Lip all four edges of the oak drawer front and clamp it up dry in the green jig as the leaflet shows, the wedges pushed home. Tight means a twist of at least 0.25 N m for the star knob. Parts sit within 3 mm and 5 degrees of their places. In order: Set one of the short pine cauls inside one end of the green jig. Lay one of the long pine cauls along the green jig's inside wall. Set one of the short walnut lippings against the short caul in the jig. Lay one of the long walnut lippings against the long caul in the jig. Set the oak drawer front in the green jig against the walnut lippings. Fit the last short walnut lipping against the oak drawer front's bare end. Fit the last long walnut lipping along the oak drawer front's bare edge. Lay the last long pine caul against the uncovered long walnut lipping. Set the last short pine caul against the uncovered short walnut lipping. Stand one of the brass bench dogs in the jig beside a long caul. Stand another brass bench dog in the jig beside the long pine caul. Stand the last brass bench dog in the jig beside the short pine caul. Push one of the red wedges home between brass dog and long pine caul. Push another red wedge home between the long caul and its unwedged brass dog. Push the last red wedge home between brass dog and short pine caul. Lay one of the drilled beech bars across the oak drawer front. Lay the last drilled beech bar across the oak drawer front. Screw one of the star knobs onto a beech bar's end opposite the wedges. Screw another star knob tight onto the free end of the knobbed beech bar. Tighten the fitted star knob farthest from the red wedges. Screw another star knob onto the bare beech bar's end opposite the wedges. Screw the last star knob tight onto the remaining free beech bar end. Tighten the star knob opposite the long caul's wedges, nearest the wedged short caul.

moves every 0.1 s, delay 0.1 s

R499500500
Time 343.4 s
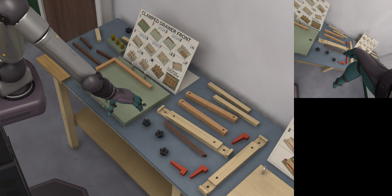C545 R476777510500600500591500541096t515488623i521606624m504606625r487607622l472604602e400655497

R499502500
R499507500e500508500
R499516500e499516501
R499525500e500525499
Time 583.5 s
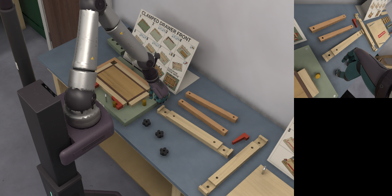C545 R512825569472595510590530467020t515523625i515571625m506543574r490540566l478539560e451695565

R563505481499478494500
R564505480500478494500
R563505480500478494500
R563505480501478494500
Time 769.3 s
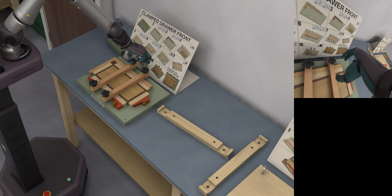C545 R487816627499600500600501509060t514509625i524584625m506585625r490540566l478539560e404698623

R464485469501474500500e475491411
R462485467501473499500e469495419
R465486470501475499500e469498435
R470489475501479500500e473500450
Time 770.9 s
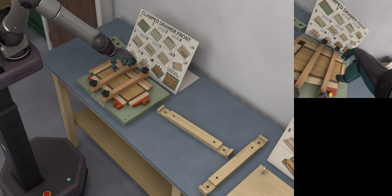C545 R468809611500600500584500554060t514509625i524584625m506585625r490540566l478539560e388693579

done
